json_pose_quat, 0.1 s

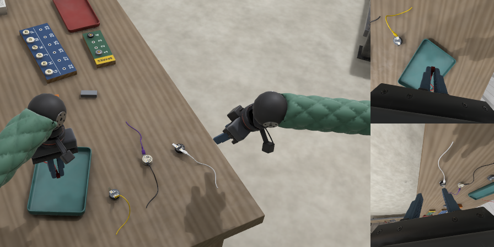R 715 -102 123, 43 32 -85, -59 81 0, 48. L 699 356 120, -7 -1 -100, -10 100 0, 9. Camera -223 392 1347, 61 -25 -75, -29 -95 7
{"right": {"position": [0.715, -0.102, 0.123], "rotation": [0.263, -0.298, 0.914, 0.088], "gripper": 0.048}, "left": {"position": [0.699, 0.356, 0.120], "rotation": [0.037, 0.049, -0.998, 0.003], "gripper": 0.009}}

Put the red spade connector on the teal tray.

{"right": {"rotation": [0.263, -0.297, 0.914, 0.088]}, "left": {"rotation": [0.037, 0.049, -0.998, 0.004], "gripper": 0.000}}
